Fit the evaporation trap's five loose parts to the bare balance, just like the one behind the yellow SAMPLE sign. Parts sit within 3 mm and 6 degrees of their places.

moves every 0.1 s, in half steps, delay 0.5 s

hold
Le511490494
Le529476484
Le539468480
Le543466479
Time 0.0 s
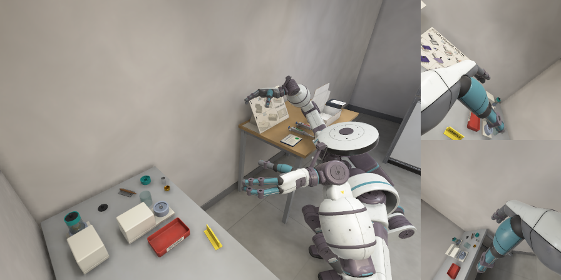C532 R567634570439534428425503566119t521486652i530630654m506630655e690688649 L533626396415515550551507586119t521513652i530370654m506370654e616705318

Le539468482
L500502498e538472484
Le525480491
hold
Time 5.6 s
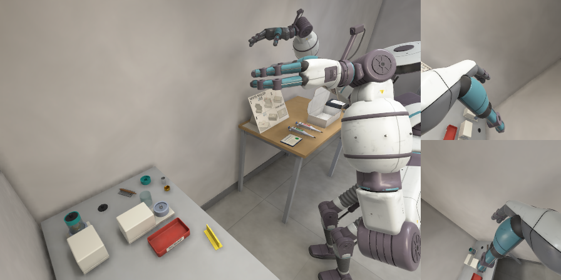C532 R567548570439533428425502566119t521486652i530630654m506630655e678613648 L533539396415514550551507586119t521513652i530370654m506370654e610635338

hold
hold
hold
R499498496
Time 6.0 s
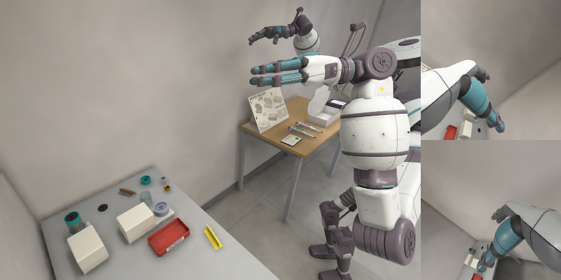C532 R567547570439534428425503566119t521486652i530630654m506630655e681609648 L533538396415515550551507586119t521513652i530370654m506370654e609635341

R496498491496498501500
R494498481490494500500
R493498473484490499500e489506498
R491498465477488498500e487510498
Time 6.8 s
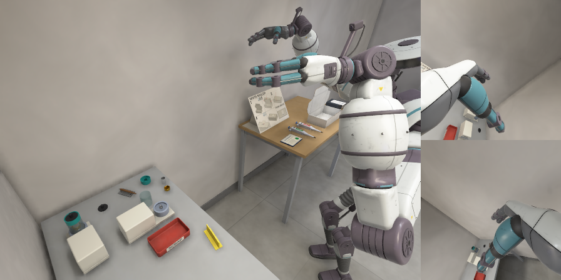C532 R566546567441530425423506564119t521486652i530630654m506630655e678610648 L533538396415515550551507586119t521513652i530370654m506370654e608635342

R489490433449476492500e465520491
R491486433445474489500e461524489
R495482432440472485500e459528488
R495480434435468482500e458530486
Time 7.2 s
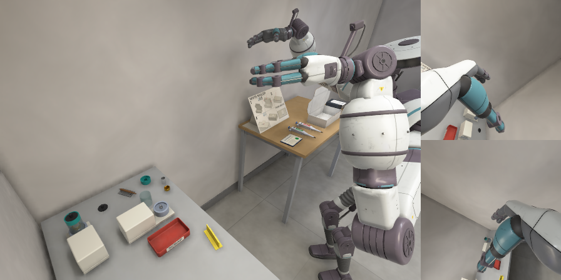C532 R564545557449515415417519553119t521486652i530630654m506630655e675612647 L533538396415515550551507586119t521513652i530370654m506370654e608635342

R493478436430466477500e456532484
R493476442427464472500e453530481
R491476447424462468500e449536478
R489476455422460465500e448538474
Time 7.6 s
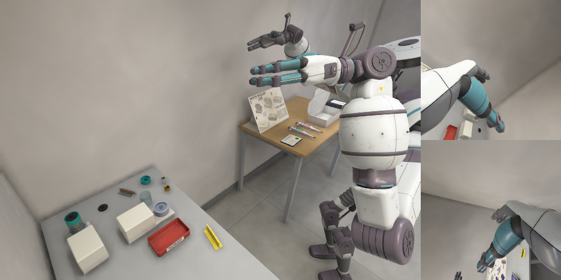C532 R563541543465485408412540527119t521486652i530630654m506630655e667616645 L533538396415515550551507586119t521513652i530370654m506370654e608635342

R484480462418458459500e445540470
R478480470416456456500e445538468
R471488475415454452500e442540463
R464494481416452447500
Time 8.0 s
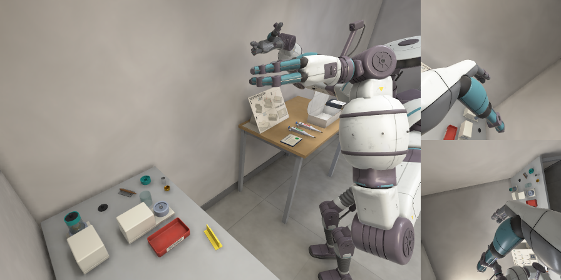C532 R562534531480445419420557481119t521486652i530630654m506630655e658622642 L533538396415515550551507586119t521513652i530370654m506370654e608635342

R456506482416450445500
R448518486413448444500e444544454
R440532485413448442500e445544452
R435544482413448440500e447544449
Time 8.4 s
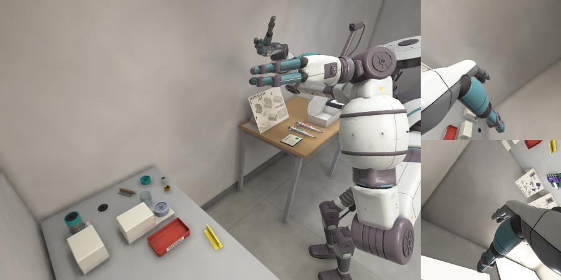C532 R558529525478413455450549428119t521486652i530630654m506630654e647630636 L533538396415515550551507586119t521513652i530370654m506370654e608635342

R430558477413450440500e446544445
R431570473413452440500e450542443
R432584467415454440500e454540442
R435594458415456442500e456538442
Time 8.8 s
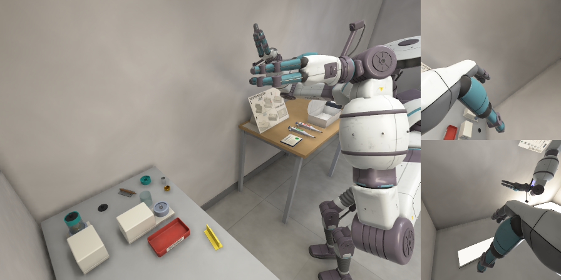C532 R547530524451413498495505400119t521486652i530630654m506630654e635638628 L533538396415515550551507586119t521513652i530370654m506370654e608635342

R439606451415462442500e455536440
R448614443417466443500e459534439
R457620437421470442500e463534438
R466624431424476444500e465532436
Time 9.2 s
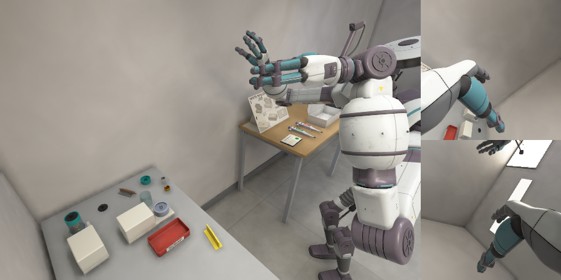C532 R532544520417448518518443420119t521486652i530630654m506630654e625647617 L533538396415515550551507586119t521513652i530370654m506370654e608635342

R477628427425482443500e465530436
R484630422430486445500e466528433
R489634416434490444500e468526431
R495634413438494445500e469524429
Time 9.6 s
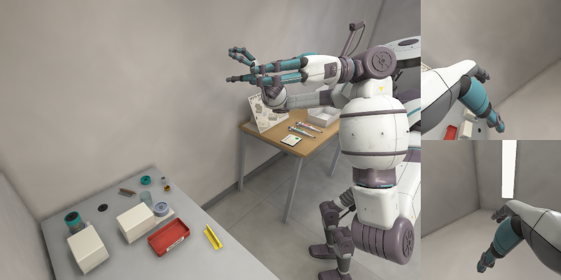C532 R519568510401496509501405470119t521486652i530630654m506630654e616655605 L533538396415515550551507586119t521513652i530370654m506370654e608635342

R501632412444500446500e469520429
R505628413451502449500e472518430
R510616416456506452500e475514434
R517608423462508454500e479514437
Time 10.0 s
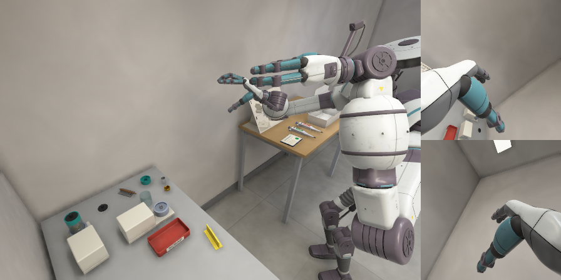C532 R514596493407534487464408519119t521486652i530630654m506630654e609661592 L533538396415515550551507586119t521513652i530370654m506370654e608635342

R522596428467510460500e482512440
R526590436474510462500e485512444
R529580441477510466500e486508450
R529570449482512471500e487506454
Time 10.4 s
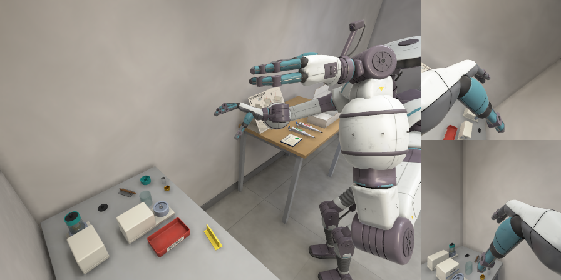C532 R515624475424556468436441549119t521486652i530630654m506630654e604666578 L533538396415515550551507586119t521513652i530370654m506370654e608635342

R528560458487512474500e490504459
R527550464489510478500e493504463
R525540471492508481500e494502469
R520534478493508485500e495504475
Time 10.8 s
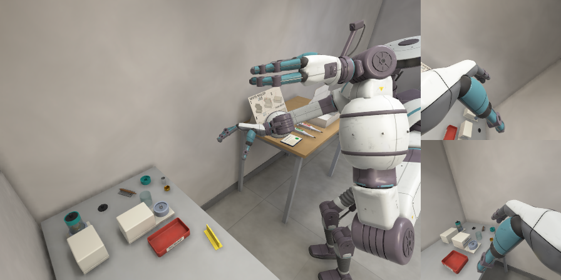C532 R520644460439567458428473563119t521486652i530630654m506630654e600670566 L533538396415515550551507586119t521513652i530370654m506370654e608635342

R515524483496506489500e494502481
R510516488496504493500e497500486
R507508493
R502502498500500498500
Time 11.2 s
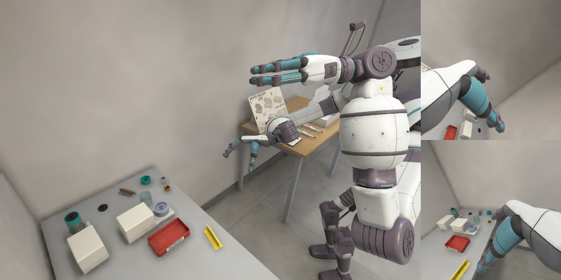C532 R526657451447572455430492571119t521486652i530630654m506630654e599671557 L533538396415515550551507586119t521513652i530370654m506370654e608634342

hold
hold
hold
B501500500
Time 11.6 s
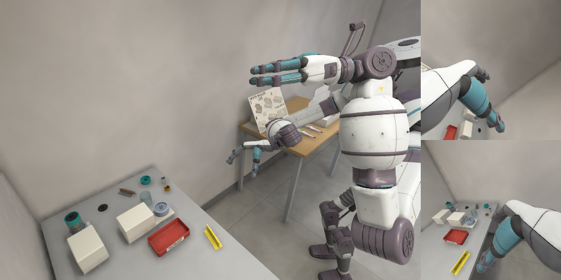C532 R529661448450574455433500574119t521486652i530630654m506630654e598672553 L533538396415515550551507586119t521513652i530370654m506370654e608635342

B506501500
B515501500
B526502500
B536503500
B544504500
B552504500
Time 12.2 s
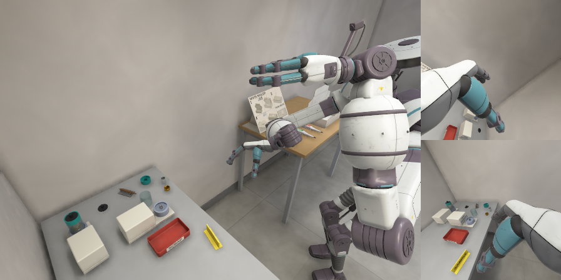C532 R529661447451574455432500574119t521486652i530630654m506630654e598672553 L533538396415515550551507586119t521513652i530370654m506370654e608635342

B559505501
B565506501
B569506501
B572506500
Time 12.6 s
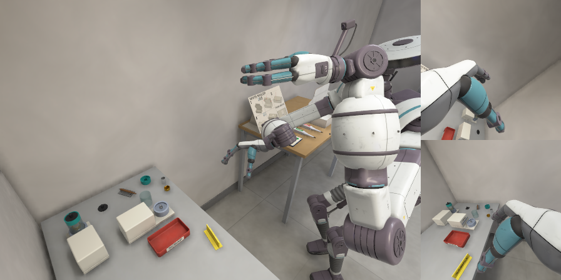C532 R521661447450574455432500574119t521486652i530630654m506630654e589672552 L525537395415515550551507586119t521514652i530370654m506370654e599635341

R498502500 B573506500
B573506500
B572506501
B570506501
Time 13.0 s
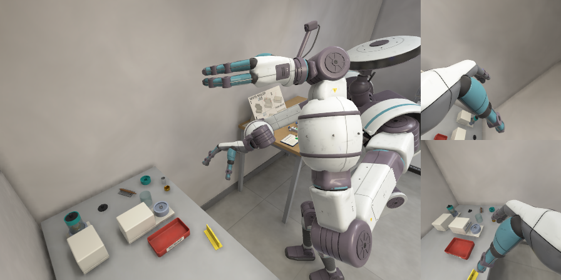C532 R497661446451574455432500574119t521486652i530630654m506630654e565672551 L501538394415515550551507586119t521514652i530370654m506370654e576635340

B566506500
B560505500
B553505500
B545504500
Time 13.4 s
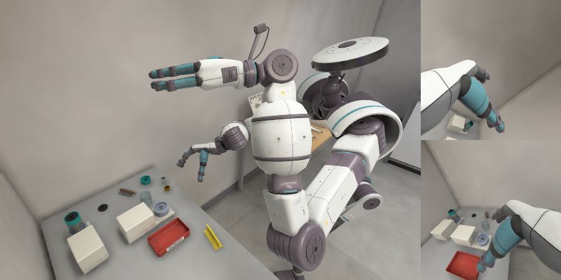C532 R467661444451574455432500574119t521486652i530630654m506630654e536672550 L470538393415515550551507586119t521514652i530370654m506370654e547635339

B537503500
B528502500
B518502501
B508501500
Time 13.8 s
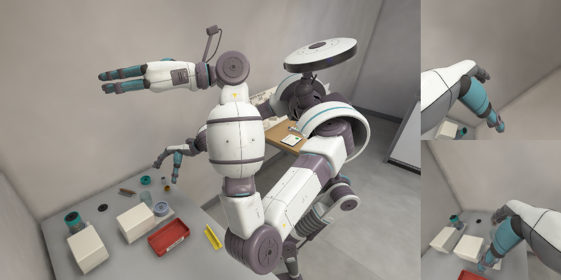C532 R439662443451574455432500573119t521486652i530630654m506630654e508672548 L443539391415515550551506586119t521514652i530370654m506370654e519635337

hold
hold
hold
hold
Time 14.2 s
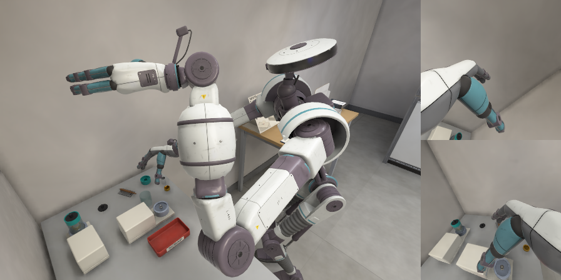C532 R423662442451574454432500573119t521486652i530630654m506630654e492672548 L427538390415515550551507586119t521514652i530370654m506370654e503635336

hold
hold
hold
hold
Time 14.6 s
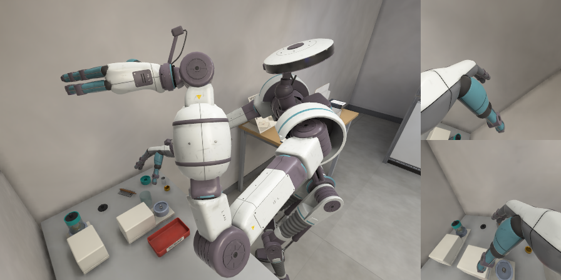C532 R422661442451574454432500573119t521486652i530630654m506630654e490672547 L426538390414515550551507586119t521514652i530370654m506370654e501635336

hold
hold
E503507
E511529
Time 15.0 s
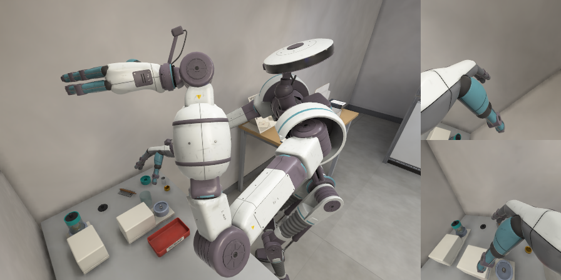C532 R422662442451574454432500573119t521486652i530630654m506630654e490672547 L425538390414515550551507586119t521514652i530370654m506370654e501635336

E522558
E530581
E531584
E524564
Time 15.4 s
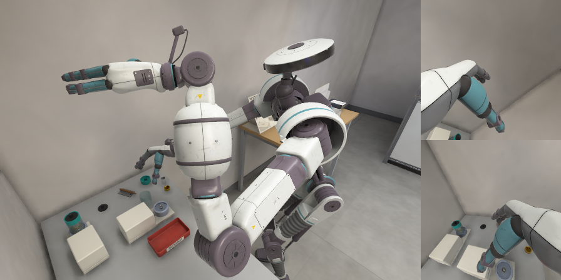C532 R422661442451574454432500573119t521486652i530630654m506630654e490672547 L426538390414515550551507586119t521514652i530370654m506370654e501635336

hold
hold
hold
hold
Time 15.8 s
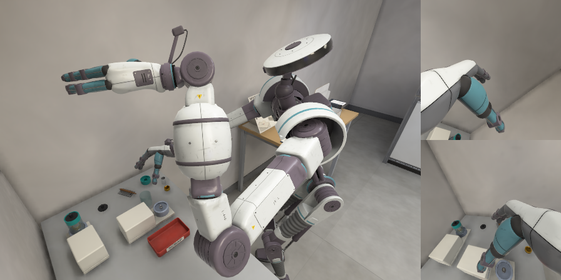C532 R422661442451574454432500573119t521486652i530630654m506630654e490672547 L425538390414515550551507586119t521514652i530370654m506370654e501635336

hold
hold
hold
Ri499500500m500497500
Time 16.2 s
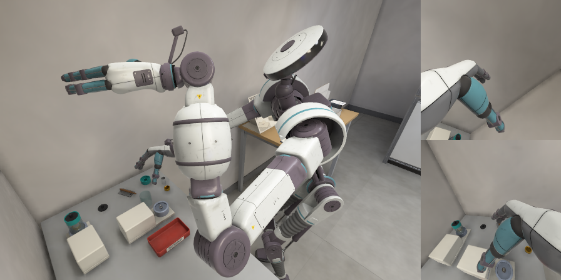C532 R422661442451574454432500573119t521486652i530630654m506630654e490672547 L425538390414515550551507586119t521514652i530370654m506370654e501635336

Ri497500500m500476497
Ri494500500m501443479
Ri493500499m502434451
Rm502455446
Rm502483464
hold
Rm500499495
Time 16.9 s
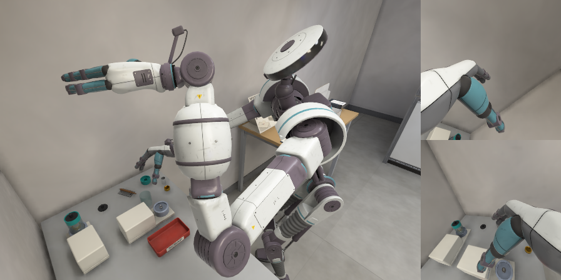C532 R422661442451574454432500573114t521486652i528630653m506612653e490672547 L425538390414515550551507586119t521514652i530370654m506370654e501635336

Ri500499500m500500498
R506512510500506500500t500504501i500496500
R515530523500512500500t500507501i500493500
R526554541500522498500t500510501i500494499
